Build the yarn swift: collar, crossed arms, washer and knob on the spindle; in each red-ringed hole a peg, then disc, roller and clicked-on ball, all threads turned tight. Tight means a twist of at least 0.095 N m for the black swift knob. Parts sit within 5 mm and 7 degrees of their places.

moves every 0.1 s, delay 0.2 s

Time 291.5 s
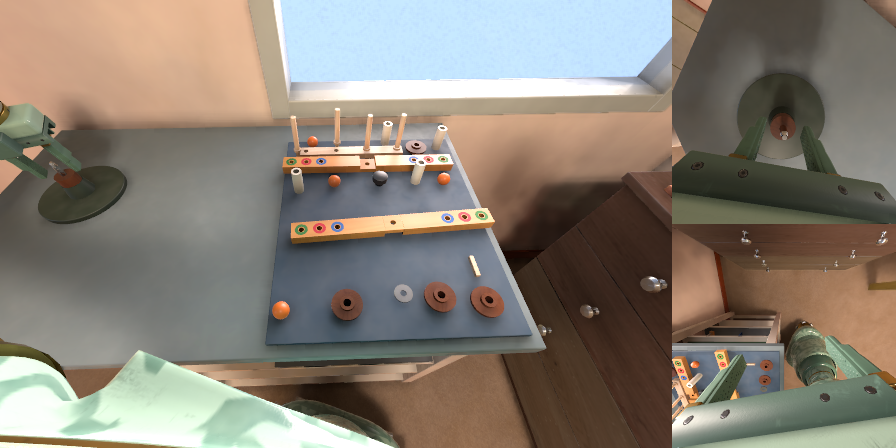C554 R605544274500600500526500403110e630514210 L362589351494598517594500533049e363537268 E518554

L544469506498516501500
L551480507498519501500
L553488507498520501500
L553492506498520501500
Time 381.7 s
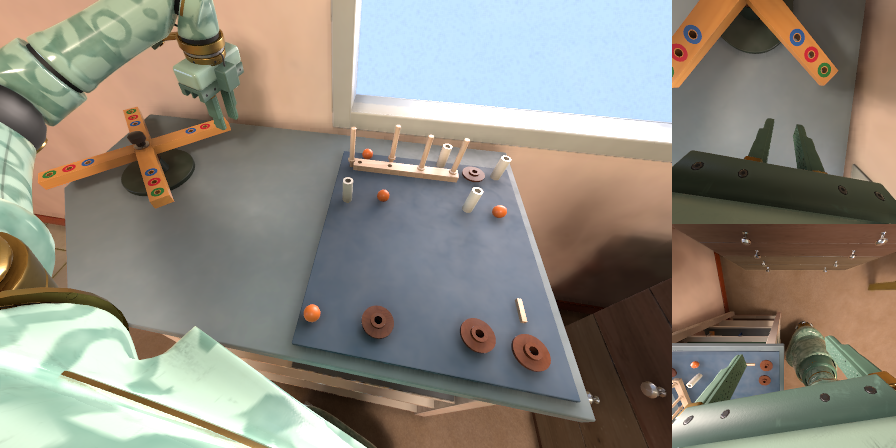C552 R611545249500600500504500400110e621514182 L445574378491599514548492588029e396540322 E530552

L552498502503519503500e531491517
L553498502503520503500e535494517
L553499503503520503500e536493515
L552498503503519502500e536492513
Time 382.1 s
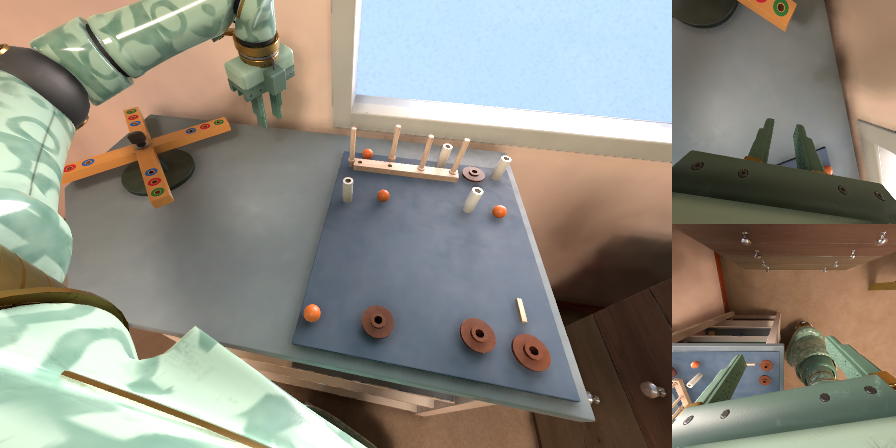C552 R612545250500600500504500400110e621514182 L467574379491598520571492570029e408536330 E530552

L552498502503519502500
L553498502503520503500
L553498502503520503500
L553497502503520503500e544491505
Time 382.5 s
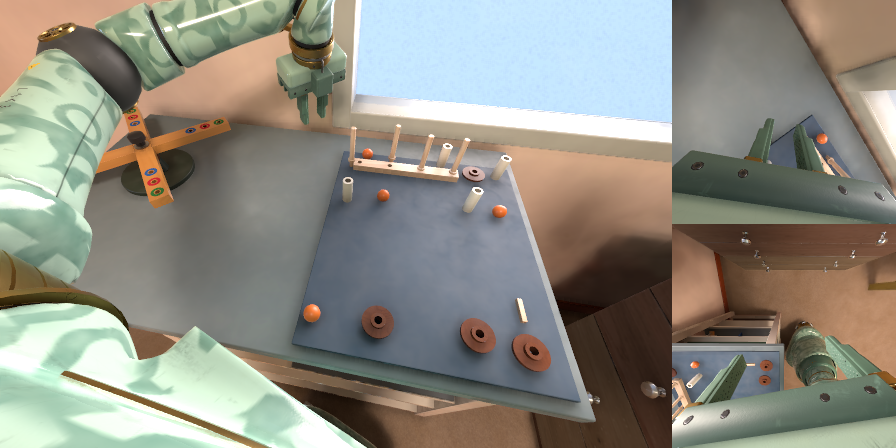C552 R611545250500600500504500400110e621514182 L489573380493596526588493547029e424533336 E530552

L553497502503519502500e543491502
L552498502503519502500
L551498502503519502500
L549499502503518502500
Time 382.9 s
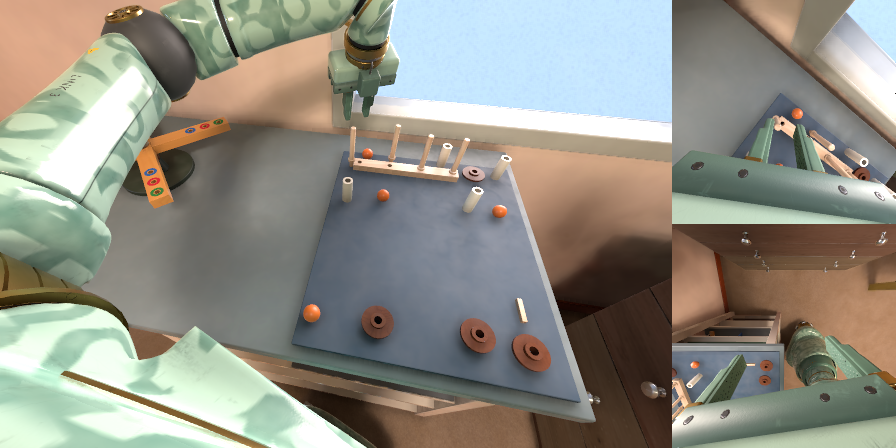C552 R611545249500600500504500400110e621514182 L509572380496595531597496524029e443530338 E530552

L537504502503514502500
L523509501502509501500
L510508501501505500500
L504503500
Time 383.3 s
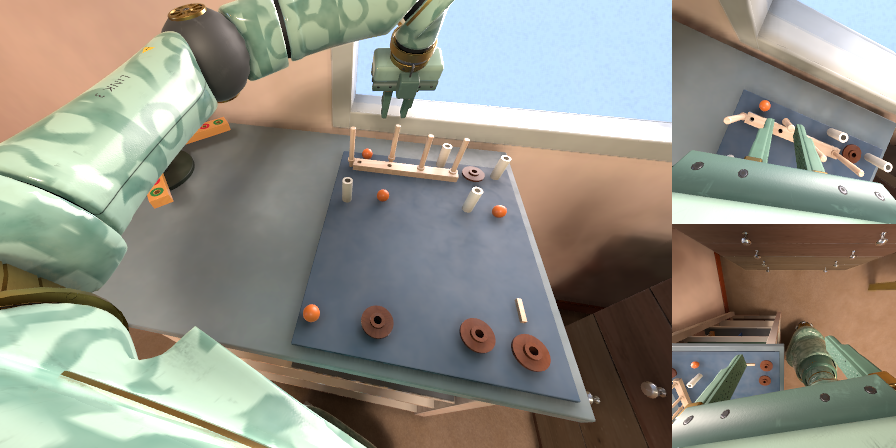C552 R611545250500600500504500400110e621514182 L530573381500594535600501497029e460529337 E530552

hold
hold
hold
L499500500
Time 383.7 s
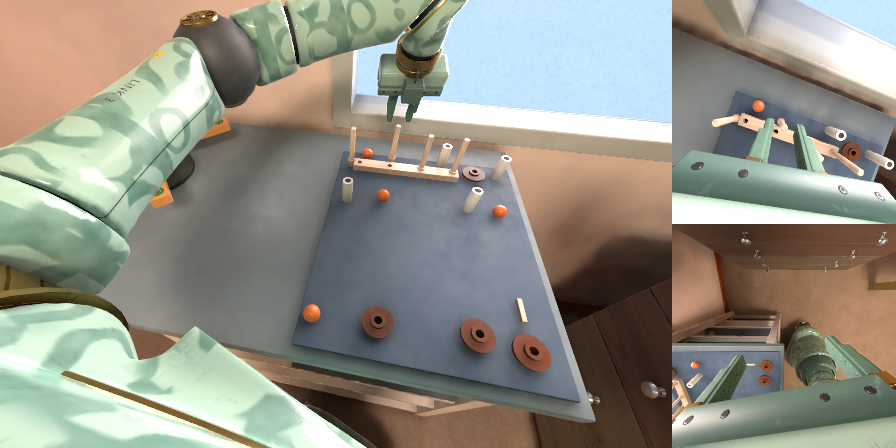C552 R611545250500600500504500400110e621514182 L532575381502594535600500494029e462530336 E530552

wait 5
L499500500
hold
hold
hold
L501506499
L502514499
L501522500
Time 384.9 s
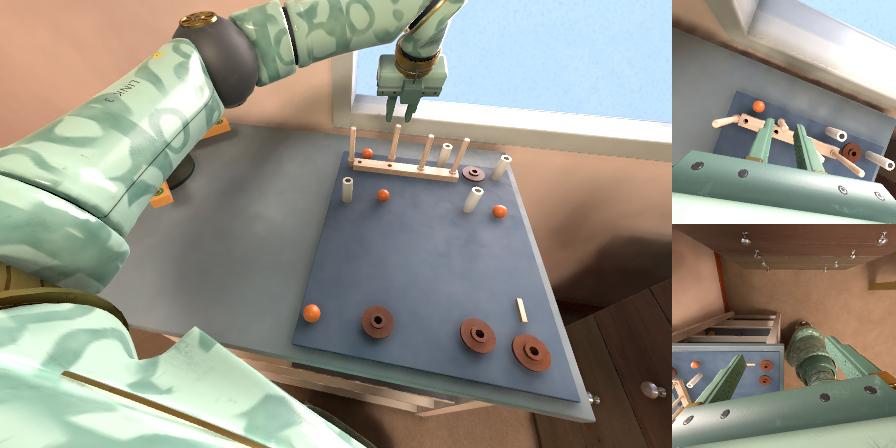C552 R611545250500600500504500400110e621514182 L531575381502594535600500494029e462530336 E530552

L500525500
L499523500
L500518500
L500510500
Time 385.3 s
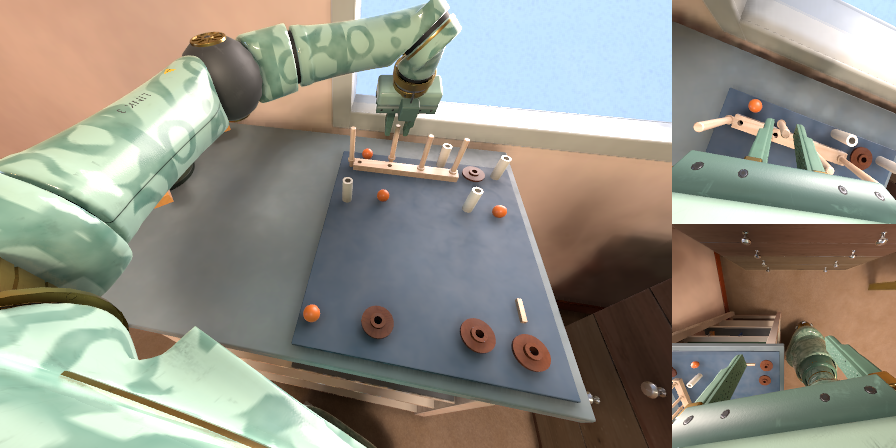C552 R611545249500600500504500400110e621514182 L532585381502594535600500494029e462535336 E530552

L500503499
L499500499
hold
hold
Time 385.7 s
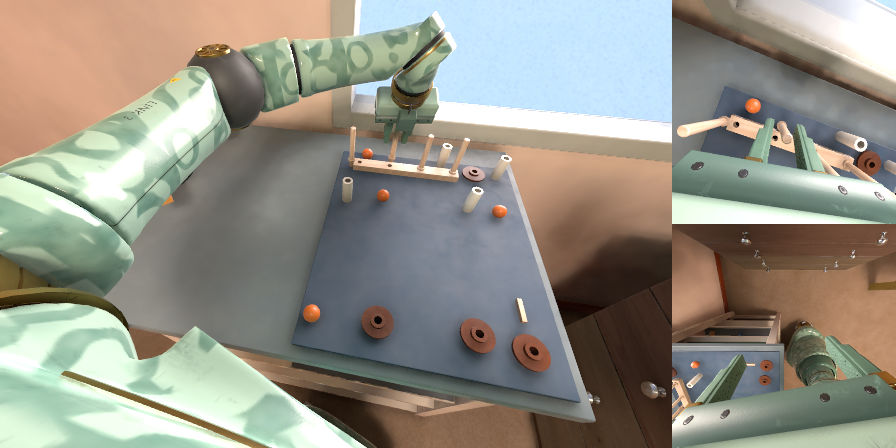C552 R611545250500600500504500400110e621514182 L532588381502594535600500494029e462538336 E530552

L500499500500500501472
hold
L500499499
hold
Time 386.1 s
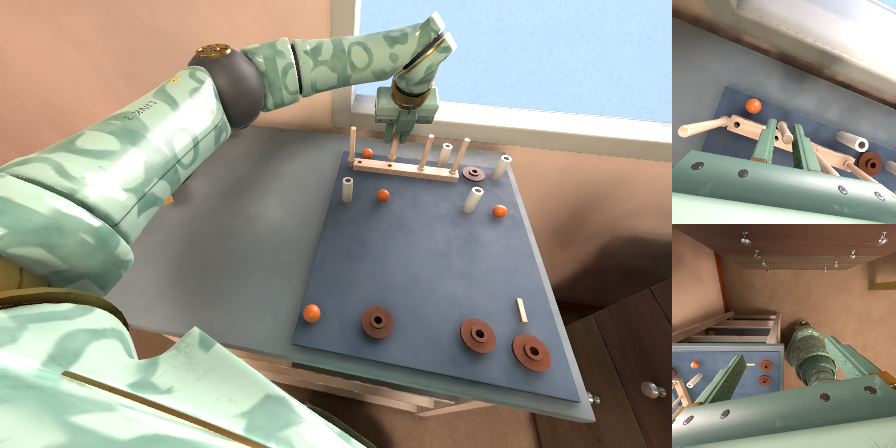C552 R611545249500600500504500400110e621514182 L532588381501594535600501494011e462538336 E530552

hold
hold
L500489500
L497478501
L486472505
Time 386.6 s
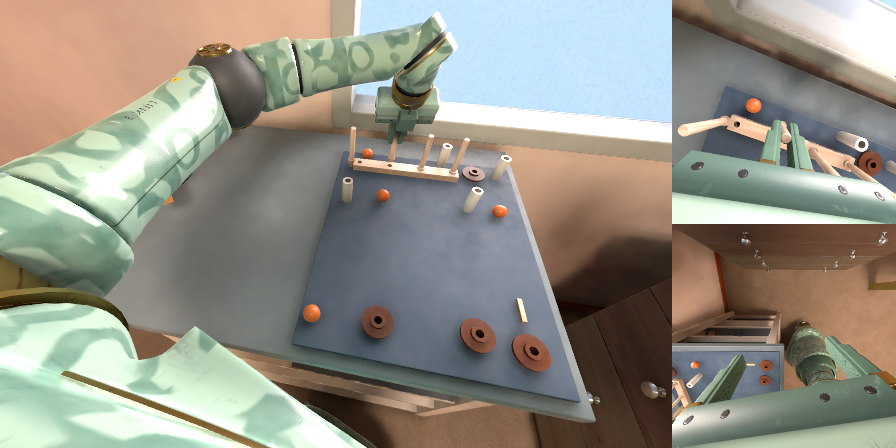C552 R611545250500600500504500400110e621514182 L532588381501594535600501494010e463538336 E530552

L472475510
L459482516
L452490519499500500500
L448494520
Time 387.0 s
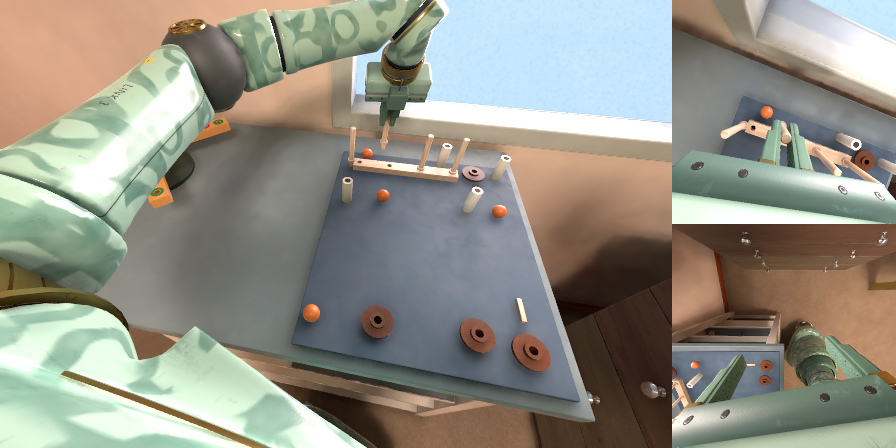C552 R611545250500600500504500400110e621514182 L525578385501594535600501494010e458532337 E530552

L448494519
L448493517
L448493514499500501500
L447494512
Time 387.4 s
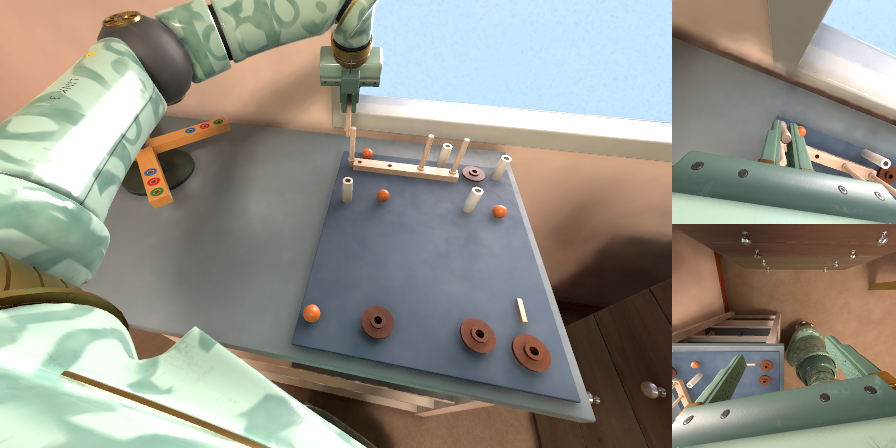C552 R611545249500600500504500400110e621514182 L503575393501594534600501494010e441531338 E530552

L445494509
L445494506
L445493503
L445493501499499501500
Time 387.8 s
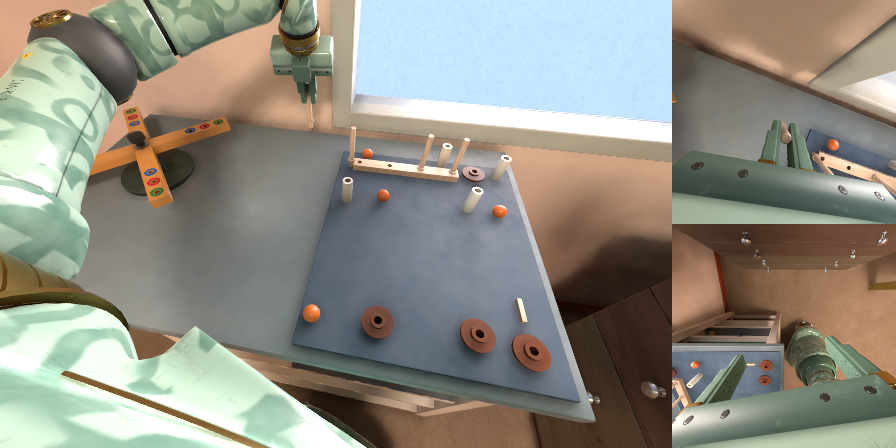C552 R611545249500600500504500400110e621514182 L481573398500594534600502494010e424530336 E530552

L446494498
L446495495
L445494493
L445493491
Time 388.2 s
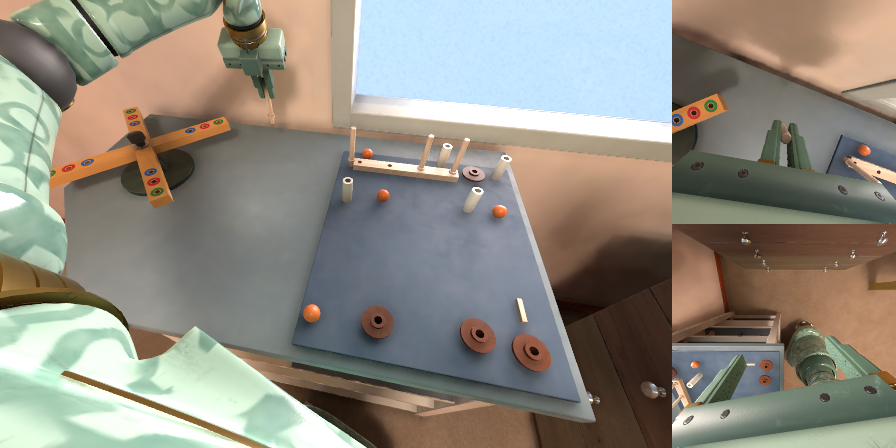C552 R611545249500600500504500400110e621514182 L458570398499594533600503495010e409530330 E530552

L446494489499500501500
L448495488
L450496488
L463501491
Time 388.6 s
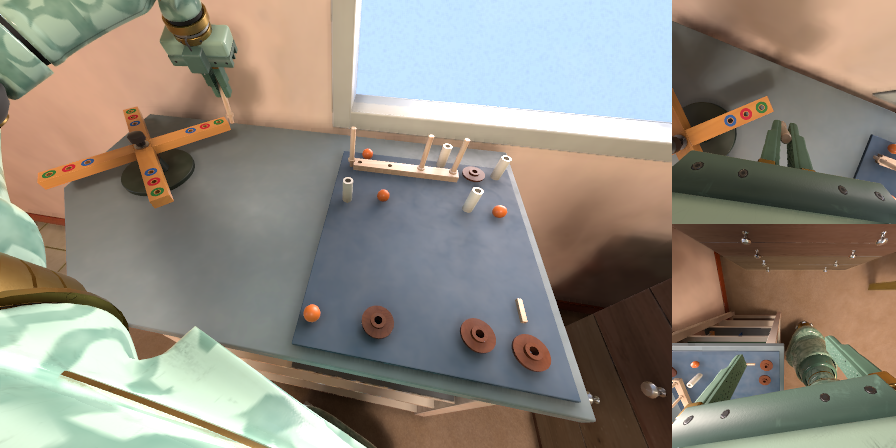C552 R611545250500600500504500400110e621514182 L435568395498595532600504495010e394531321 E530552

L477507494
L490507498
L496503499500500501500
hold
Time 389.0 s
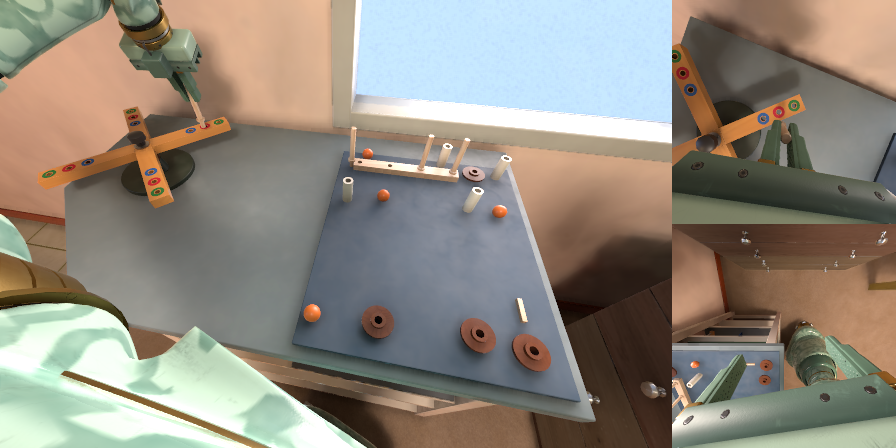C552 R611545250500600500504500400110e621514182 L422569392498595532600504495010e386532313 E530552

hold
hold
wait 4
L499499506
L498500512
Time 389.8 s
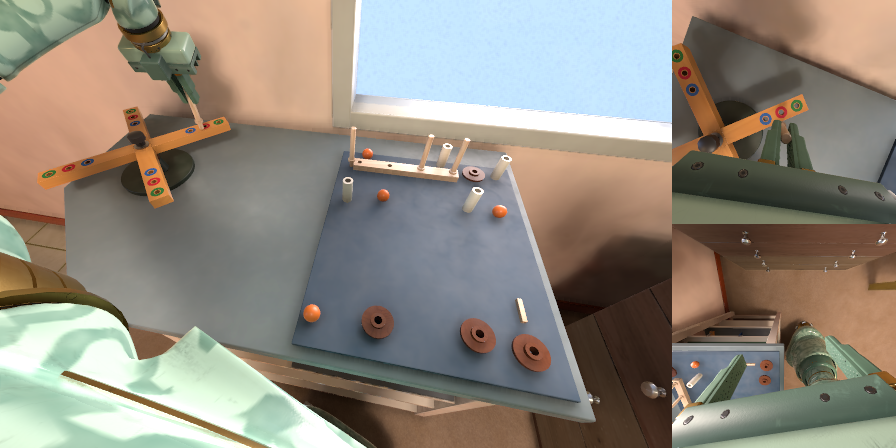C552 R611545250500600500504500400110e621514182 L421569392497595532600504495010e385532313 E530552

L498502514
L498503512
L499502507
hold
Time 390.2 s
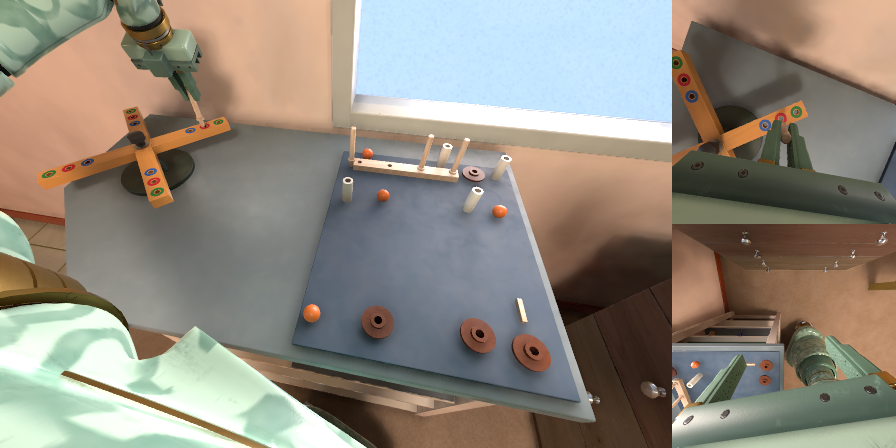C552 R611545250500600500504500400110e621514182 L421569395498595532600504495010e387532315 E530552

hold
hold
L499502499
L499504499
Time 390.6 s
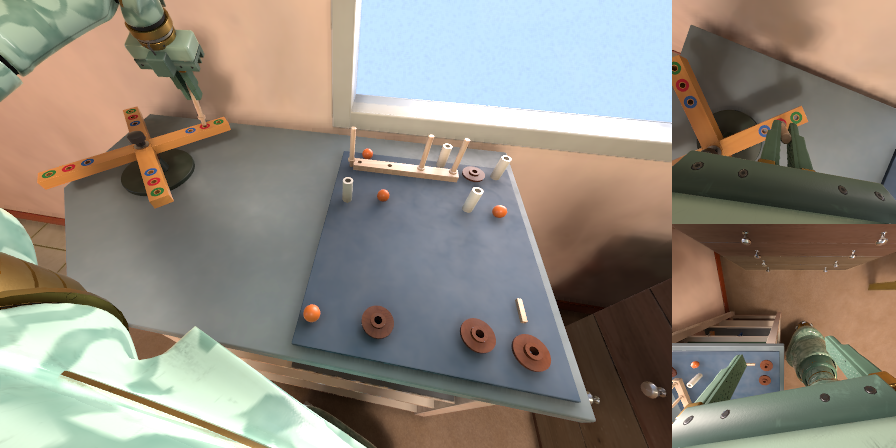C552 R611545250500600500504500400110e621514182 L421570398497595532600505495010e388532316 E530552

L499507499
L499509499
L499510499
L499511500
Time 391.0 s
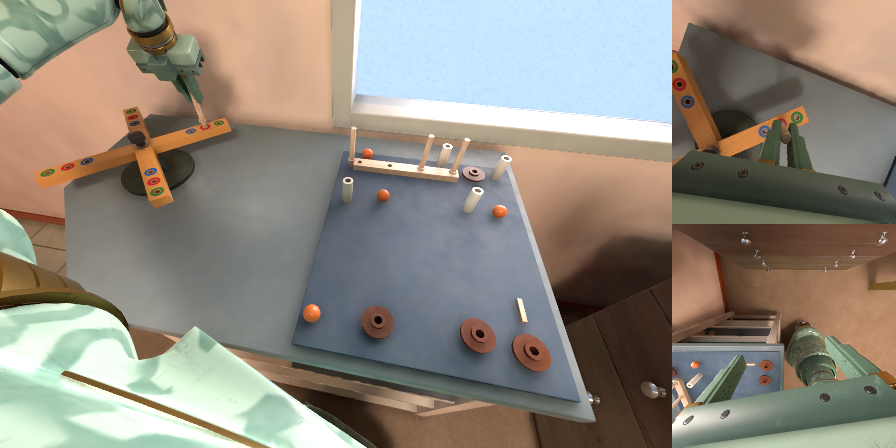C552 R611545250500600500504500400110e621514182 L421573397498595532600504495010e388533316 E530552

L499512500
L499513500
L499511500
hold
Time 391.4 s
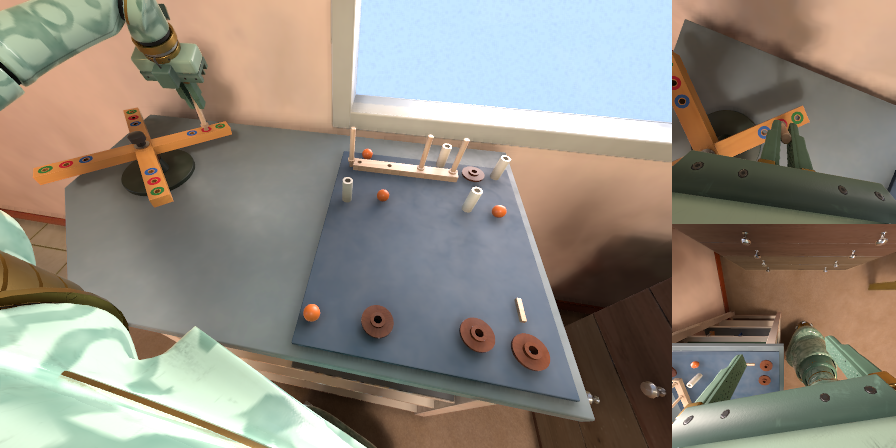C552 R611545250500600501504501400110e621514182 L420576398498594533600504495010e387533316 E530552

hold
hold
L499508500
L499510500
hold
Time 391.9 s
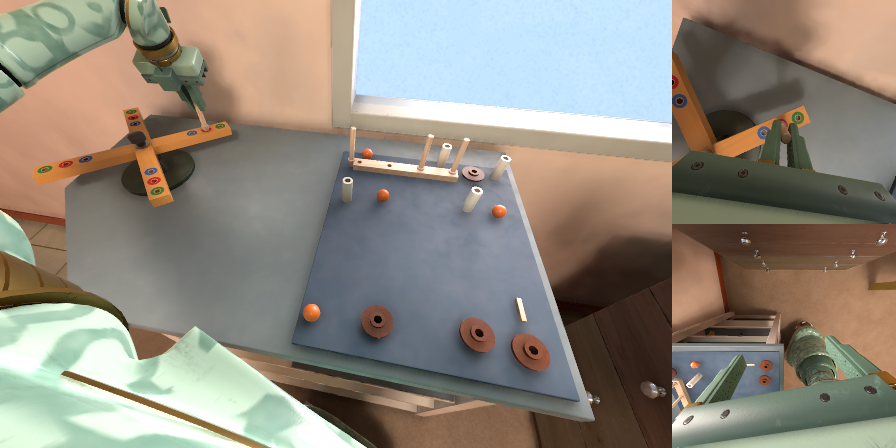C552 R611545250500600501504501400110e621514182 L420577398498594533600504495010e387534315 E530552

hold
hold
L499503500500500499500
L498499500500500498500
L498496500501500498500
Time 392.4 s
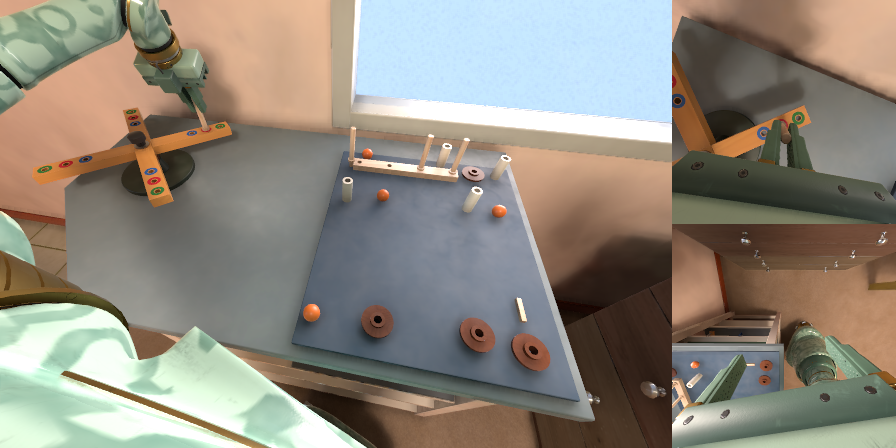C552 R611545250500600501504501400110e621514182 L420577397498594533600504495010e387534315 E530552

L498494499501500498517
L499495499
hold
hold
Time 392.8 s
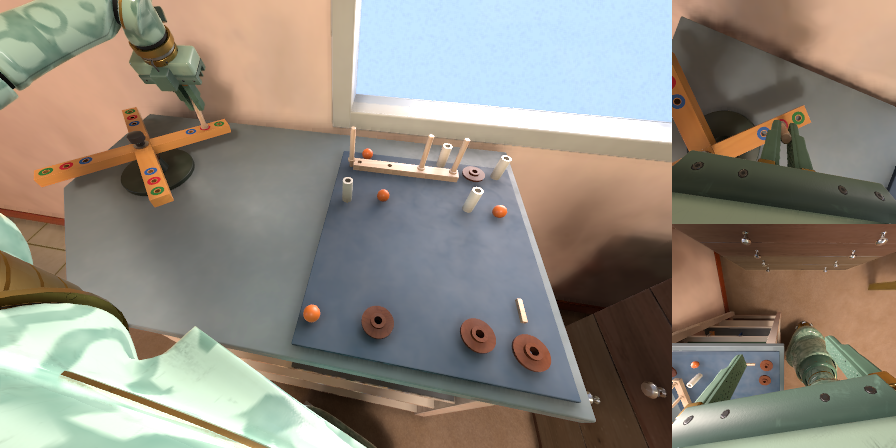C552 R611545249500600500504500400110e621514182 L420576397500594534600501495016e386534314 E530552

L500498500
L500489499
L500478499
L501464499
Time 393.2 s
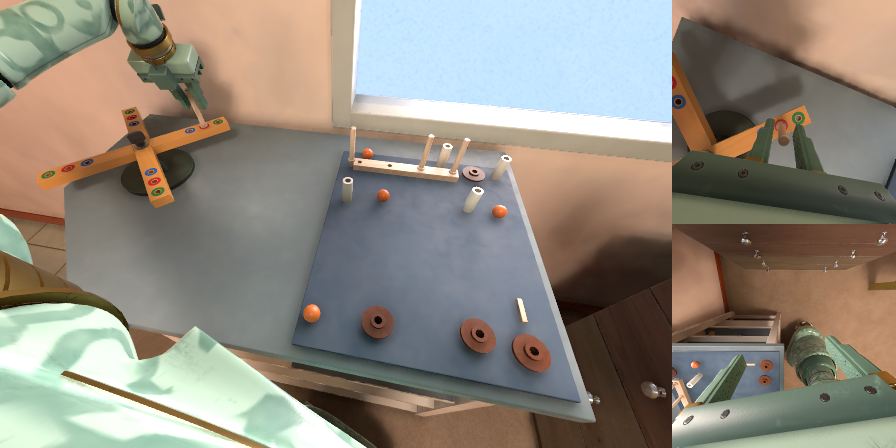C552 R611545249500600500504500400110e621514182 L420575397501594534600501495027e386534314 E530552

L504454499500501500500
L515453497499503500500
L528462494498505500500
L542480492498507501500
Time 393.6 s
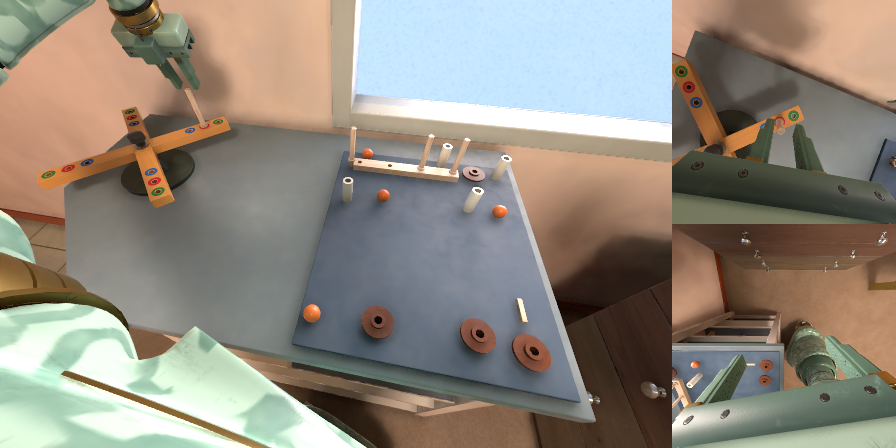C552 R611545249500600500504500400110e621514182 L420562397501594534600501494027e388531315 E530552

L549498491497508501500
L552510490497509501500e517495514
L552514490497509501500
L553516490497509501500
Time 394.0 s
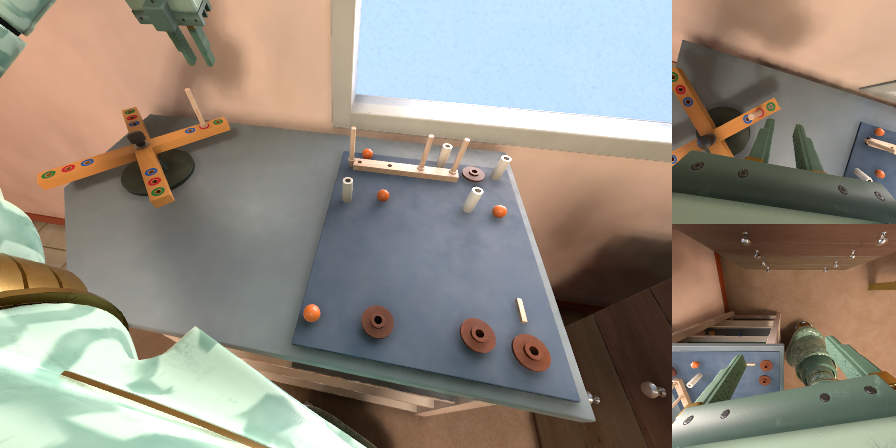C552 R611545250500600500504500400110e621514182 L433552394502595532599502487027e395527321 E530552

L552516490497509500500
L551516490498509500500
L551516490498509500500
L552516489497509501500
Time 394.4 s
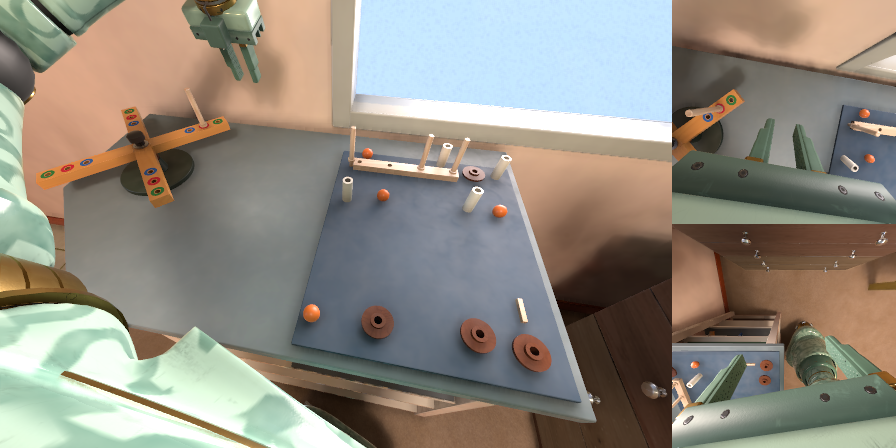C552 R611544249500600500504500400110e621514182 L458559389505596526596502473027e403526327 E530552

L552516490497509501500
L551516490497509500500
L551516490497509500500
L550515490498508500500
